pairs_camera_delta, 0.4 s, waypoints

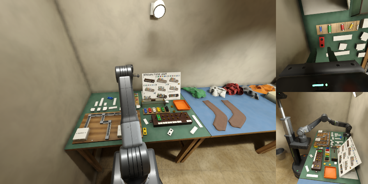R -83 -51 1041, 0 80 60, 7 60 -80, 36. Base. Camera 704, 0 -79 -61

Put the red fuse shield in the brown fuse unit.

position x=-2 y=+24 z=+23 rotation rx=+0.4 ry=-0.1 rz=+0.1 | base forward=+0 left=+0 turn_left=+0.0
